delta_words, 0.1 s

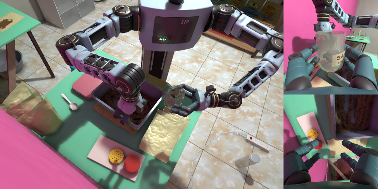R -14 591 293, 0 100 0, 65 0 76, 53, tips 18 -35 124, 19 34 124, -19 34 123, -19 -34 124. L 151 540 333, -100 0 -2, -2 0 100, 56, tips 19 36 131, 19 -37 131, -19 -38 131, -19 37 131. Base. Camera 828, 4 84 55, 100 -5 0

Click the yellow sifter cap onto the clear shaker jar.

R right 0 open 57t500470506i500529508m500529508r500471508 L right 0 close 15t500471493i500546481m500548479r500454481 B500500500
